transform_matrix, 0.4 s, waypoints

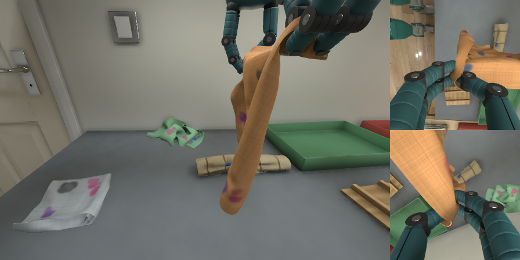R 531 -96 275, -1 -1 -100, 41 91 -2, 0, tips 0 -4 146, 12 5 148, -12 4 148. L 357 -96 308, 1 0 -100, 100 6 1, 0, tips 0 4 143, 12 -4 146, -12 -5 146. Base. Head 0 26. Camera 200 0 295, 90 0 -44, 0 -100 0
right matrix: -0.911 0.412 -0.015 0.531 0.412 0.911 -0.011 -0.096 0.009 -0.016 -1.000 0.275; gripper: 0.000; thumb: 0.000 -0.004 0.146; index: 0.012 0.005 0.148; middle: -0.012 0.004 0.148
left matrix: -0.060 0.998 0.010 0.357 0.998 0.060 -0.004 -0.096 -0.005 0.010 -1.000 0.308; gripper: 0.000; thumb: 0.000 0.004 0.143; index: 0.012 -0.004 0.146; middle: -0.012 -0.005 0.146
base: 0.000 0.000 0.000
head: 0.000 0.453

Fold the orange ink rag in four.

right matrix: -0.912 0.411 -0.013 0.531 0.411 0.911 -0.012 -0.096 0.007 -0.017 -1.000 0.276; thumb: 0.000 0.020 0.132; index: 0.012 -0.015 0.138; middle: -0.012 -0.016 0.138
left matrix: -0.060 0.998 0.012 0.357 0.998 0.061 -0.004 -0.096 -0.005 0.011 -1.000 0.309; thumb: 0.000 -0.011 0.135; index: 0.012 0.010 0.139; middle: -0.012 0.009 0.139
head: -0.198 0.199
